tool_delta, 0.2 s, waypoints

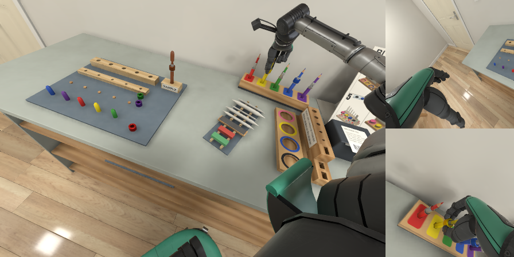R 363 292 614, 11 99 -5, 48 -1 88, 14, tips 15 32 124, 24 59 125, 6 63 126, -10 40 61, -21 40 55. L -451 -84 95, 0 100 0, 76 0 -65, 96, tips 15 12 123, 21 -106 124, 4 -106 125, -13 -107 122, -28 -104 102. Base. Head -32 39. Camera 1206, 9 76 64, 99 -12 0

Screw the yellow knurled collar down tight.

R500501497507498557486t500510497i499497499m500493497r500500498l500500498 L500500500 B500500500 E500500
